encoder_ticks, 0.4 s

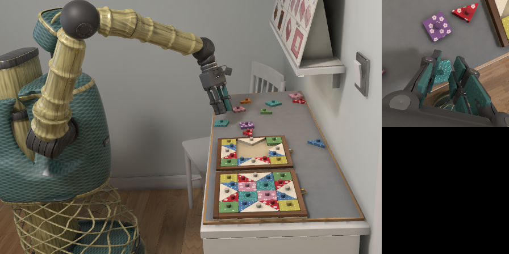R joints 152 15 41 106 -54 -64 93, 709 -58 77, 28 -19 -94, -57 -82 0, 25. Torso joints 349. Base. Camera 904 -1588 629, -19 91 -37, 98 17 -9
3777,2221,2512,3251,1429,1320,3107,25,349,0,0,2048

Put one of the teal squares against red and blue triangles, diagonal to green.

3762,2213,2498,3271,1410,1355,3132,25,349,0,0,2048
